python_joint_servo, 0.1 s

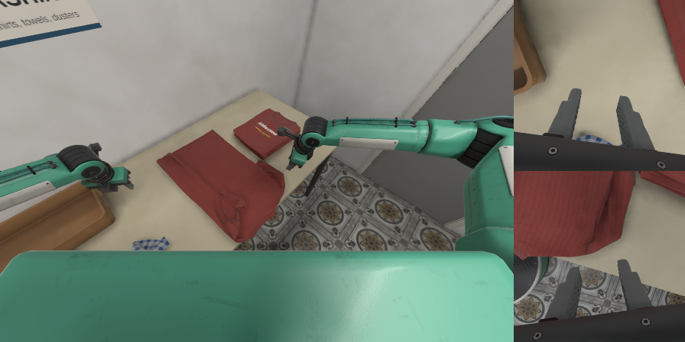R joints 83 42 -102 111 71 -63 -1, 557 -136 1004, 19 17 -97, 95 -28 14, 41. L joints 35 87 -56 121 61 -71 54, 443 502 1001, 18 18 -97, 26 -96 -13, 40. Torso joints 780. Base. Head 0 55. Camera 127 2 1560, 57 0 -82, 0 -100 0
right.servo_j([1.447, 0.738, -1.779, 1.936, 1.237, -1.105, -0.019])
right.gripper.move(0.041)
left.servo_j([0.603, 1.518, -0.976, 2.108, 1.058, -1.240, 0.946])
left.gripper.move(0.040)
torso.move(0.780)
base.move(0.000, 0.000, 0.000)
head.move(0.001, 0.958)

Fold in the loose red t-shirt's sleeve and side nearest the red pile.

right.servo_j([1.447, 0.740, -1.779, 1.937, 1.237, -1.104, -0.020])
left.servo_j([0.604, 1.517, -0.976, 2.110, 1.057, -1.242, 0.947])
base.move(0.000, -0.003, 0.008)
